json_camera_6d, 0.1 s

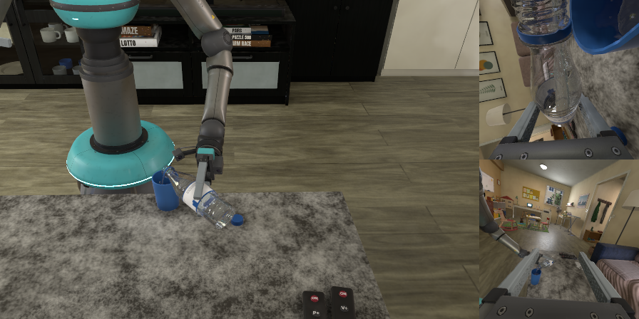R -506 -228 812, 97 20 -14, -21 45 -87, 80. L -92 102 933, -8 77 -64, 3 64 77, 62. Camera 1134, 1 -82 -57
{"right": {"position": [-0.506, -0.228, 0.812], "rotation": [0.111, -0.873, -0.475, -0.215, 0.445, -0.869], "gripper": 0.080}, "left": {"position": [-0.092, 0.102, 0.933], "rotation": [-0.996, -0.042, 0.079, 0.033, 0.641, 0.766], "gripper": 0.062}}

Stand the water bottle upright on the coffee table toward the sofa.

{"right": {"position": [-0.506, -0.228, 0.812], "rotation": [0.111, -0.873, -0.475, -0.215, 0.445, -0.869], "gripper": 0.080}, "left": {"position": [-0.093, 0.109, 0.939], "rotation": [-0.994, -0.103, 0.035, -0.032, 0.586, 0.810], "gripper": 0.057}}
